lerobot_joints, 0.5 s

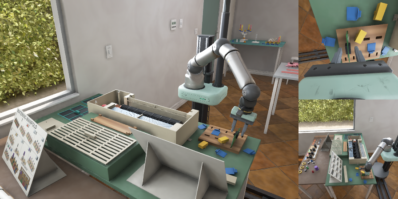R joints -50 54 -5 67 -1 65 47, 490 448 87, 0 -14 -99, -1 -99 14, 40. Torso joints 498. Base. Camera 1524 642 688, -74 -54 -40, -58 82 -2
{"j1.pos": -49.6, "j2.pos": 54.2, "j3.pos": -5.4, "j4.pos": 66.9, "j5.pos": -1.1, "j6.pos": 64.9, "j7.pos": 47.3, "grip.pos": 36, "t1.pos": 498.2, "forward.pos": 0.0, "left.pos": 0.0, "turn_left.pos": 0.0}

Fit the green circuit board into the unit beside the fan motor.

{"j1.pos": -49.5, "j2.pos": 55.5, "j3.pos": -5.4, "j4.pos": 67.9, "j5.pos": -1.1, "j6.pos": 62.5, "j7.pos": 47.3, "grip.pos": 36, "t1.pos": 498.2, "forward.pos": 0.0, "left.pos": 0.2, "turn_left.pos": 0.0}
